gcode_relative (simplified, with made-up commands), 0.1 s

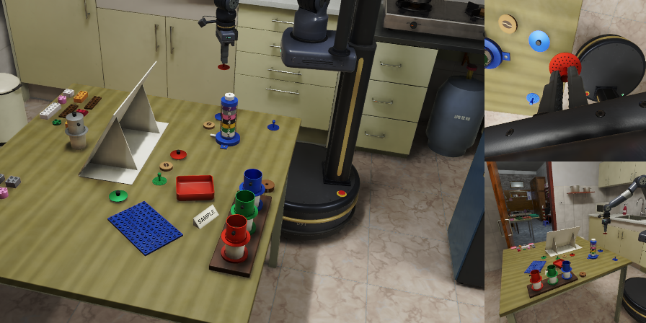R 390 372 994, 0 0 -100, 32 -95 0, 10. Base. Camera 225 2227 1813, 3 -82 -57, -100 -8 5

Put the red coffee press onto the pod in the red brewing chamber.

G91 G1 X0.0 Y0.0 Z0.0 A0.0 B0.0 C0.0 S8.6
M100 (base) -5.8 -0.5 0.1
